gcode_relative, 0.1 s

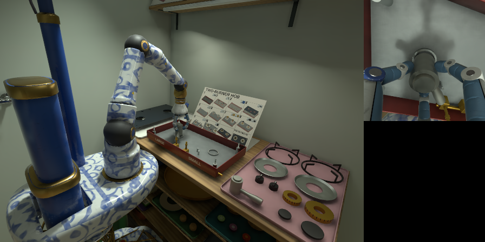R 475 98 77, -2 -2 -100, -23 -97 2, 38, tips 0 -28 146, 23 13 146, -23 13 146. Base. Camera -228 -590 527, 67 64 -38, 70 -71 4

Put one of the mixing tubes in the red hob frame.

G91 G1 X0.0 Y-0.4 Z-2.7 A0.0 B0.0 C0.0 S23.2
